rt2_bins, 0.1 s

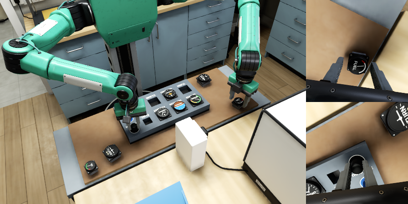R 621 -199 76, 0 0 -100, -27 -96 0, 24. L 696 261 50, 0 0 -100, 97 23 0, 58. Base. Camera 1215 -342 810, -65 26 -71, 44 90 -7

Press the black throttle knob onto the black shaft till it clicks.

0 128 128 126 128 128 128 255 128 128 128 128 128 128 121 128 128 128
